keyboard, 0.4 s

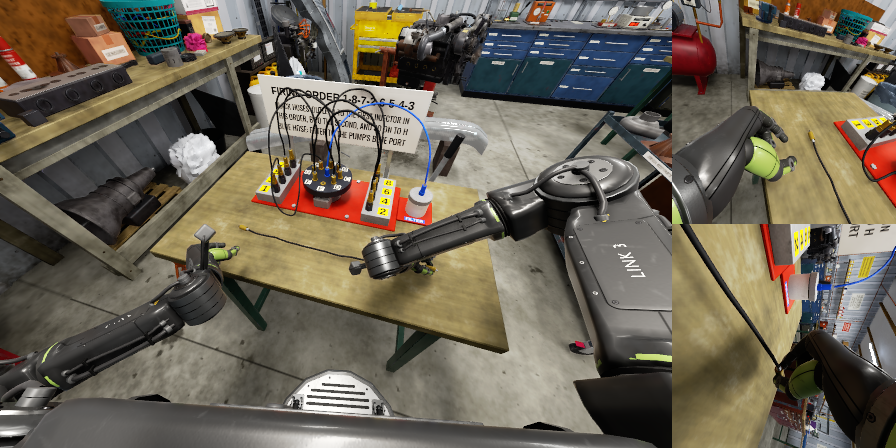R 242 514 293, 70 69 -19, 27 0 96, 1, tips 16 35 124, 16 58 125, 6 45 63, -10 42 56, -22 42 51. L -276 473 326, 23 65 73, 96 -3 -28, 14, tips 15 -26 124, 15 -67 125, 7 -44 74, -10 -40 66, -21 -40 59. Base. Head 3 49. Camera 570, 0 76 65, 100 0 0

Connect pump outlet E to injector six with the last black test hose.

R> a1 f1 w1 x1 L> a3 r2 w5 k2 e3 j4
